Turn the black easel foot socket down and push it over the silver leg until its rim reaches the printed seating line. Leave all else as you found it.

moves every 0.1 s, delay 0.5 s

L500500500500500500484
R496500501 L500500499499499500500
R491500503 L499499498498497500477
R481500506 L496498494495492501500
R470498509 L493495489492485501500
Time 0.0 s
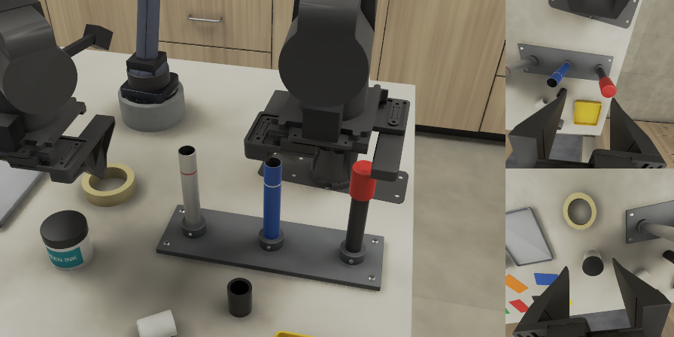C538 R448603376498600503595503470075 L521592364500600502595501469075

R462496511 L489495483491481501500
R458494513 L484497478493479501500
R457495514 L479502475497479501500
R458497515 L476510475503479501500
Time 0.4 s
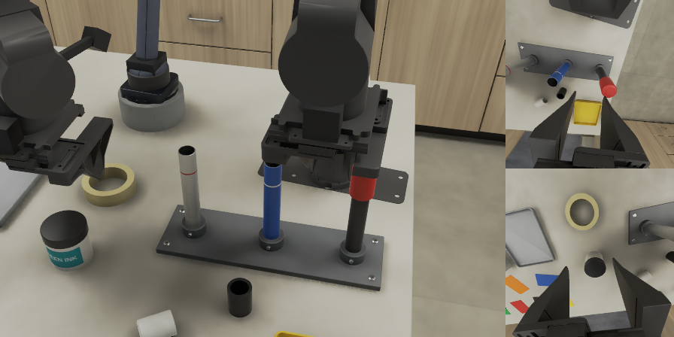C538 R446604377497600504595504470075 L521592363500600501596501471045

R465498512 L476516477507480501500
R474498509 L476519480509481502500
R484498505 L476520483510481503500
R491499502 L477521486511481504500
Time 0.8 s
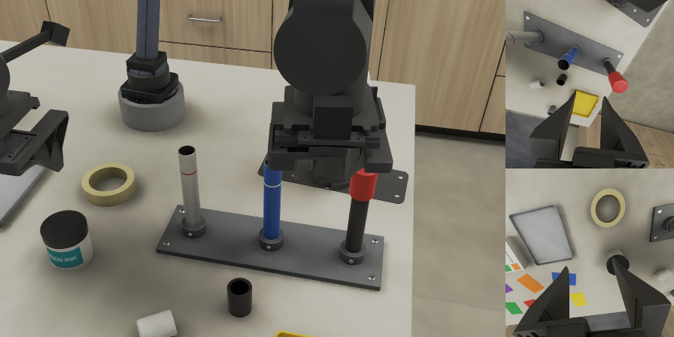C538 R432603381497600504595504470075 L516591358499600494600501494045

L479522490511481505500
L479521492511481506500
L480520493510481506500
L483521495511481506500
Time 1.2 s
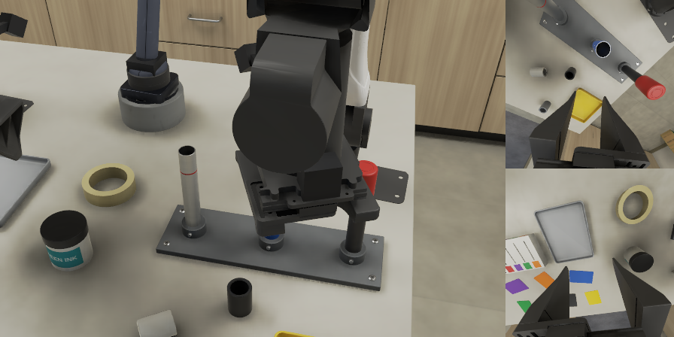C538 R421603385498600504595504470075 L508597351498600503598501520045

L487520497511481506500
L492519499510482505500
L496515501508486503500
L500512503506490502500
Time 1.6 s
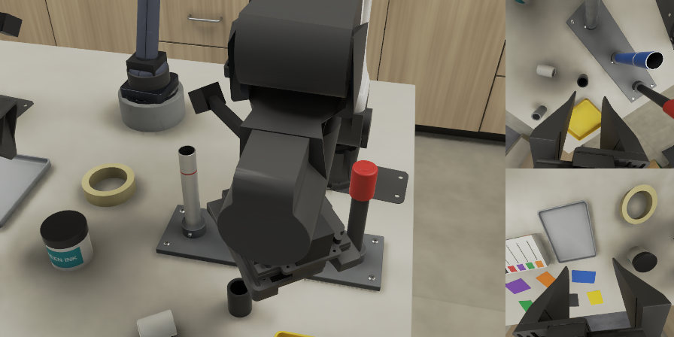C538 R420603385497600504595504470075 L500604348490598516590502543045

L501508503
L501505502503497501500
hold
hold
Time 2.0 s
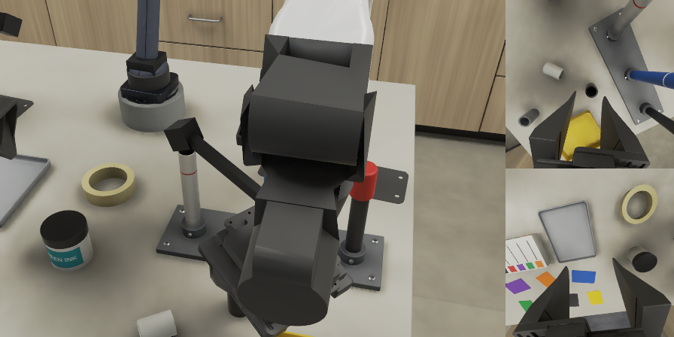C538 R420603385497600504595504470075 L496610347479595524578502562045

hold
hold
hold
hold
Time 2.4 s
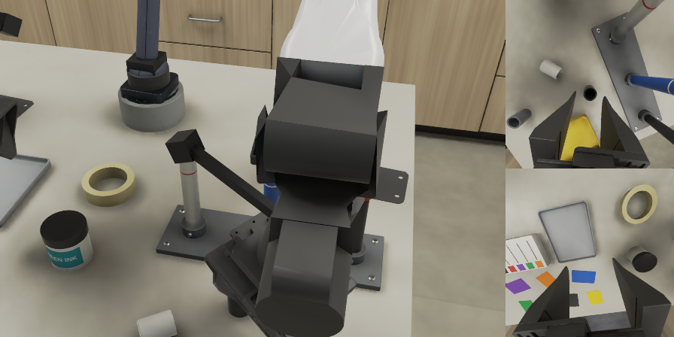C538 R420603385497600504595504470075 L497612348477594526575501566045

L499509501
L499516502
L499523503
L499526502
L499523501
L499518501
L499511502
hold
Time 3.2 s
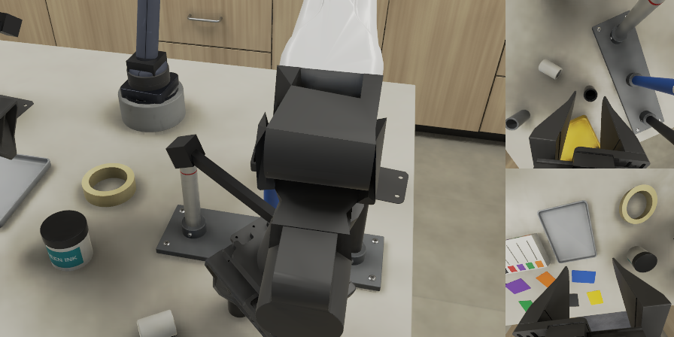C538 R420603385497600504595504470075 L496614348477594526575501566045

hold
L499503501502499500460
L499503501502499500460
L499503501501499500467
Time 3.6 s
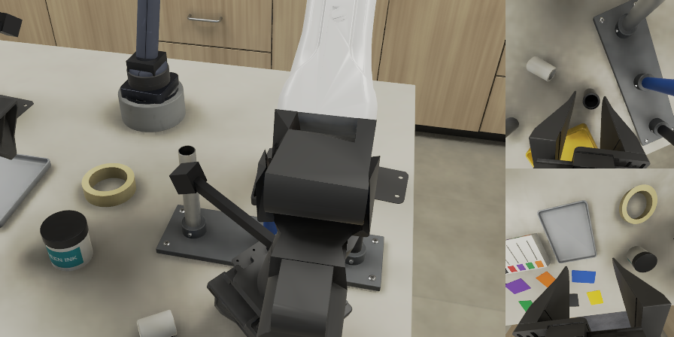C538 R420603385497600504595504470075 L496622348477594526575501566045

hold
hold
hold
L501503499500498498500
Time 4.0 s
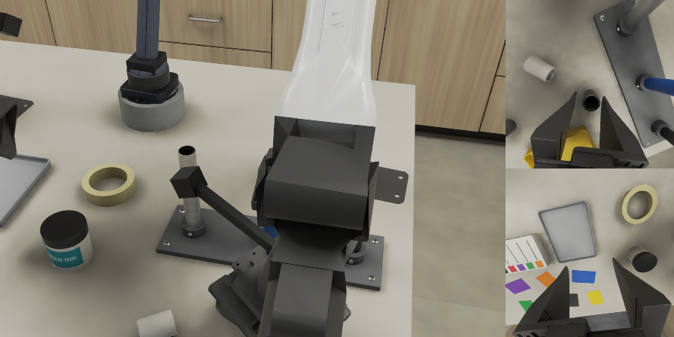C538 R420603385497600504595504470075 L496623348477594526575500566033

L503504498498497495500
L505502496493497491500
L506499494488497486500
L505496493484498484500
L502493494482498484500
L500492496481499484500
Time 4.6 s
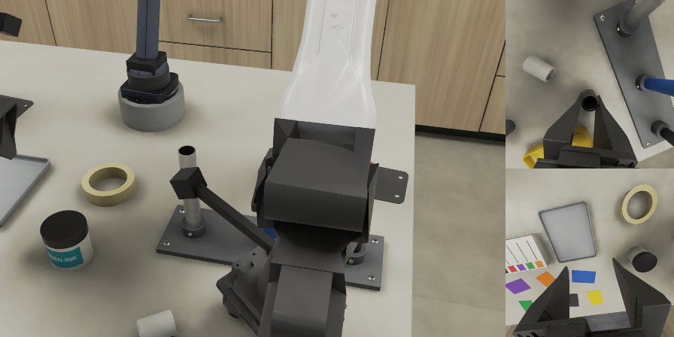C538 R420603385497600504595504470075 L496623348477594526575500566025

L499493497482499484500
L498494499482499485500
L497496500483499485500
L497496501483499486500
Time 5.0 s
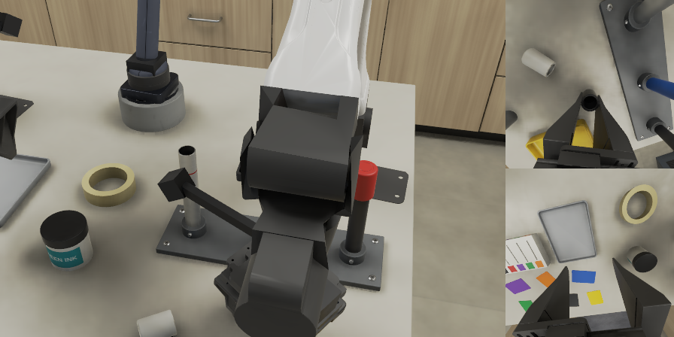C538 R420603385497600504595504470075 L497623347487597518572497569025

L496497500483499486500
L496498500482500486500
L495500500482500486500
L496501500482500486500
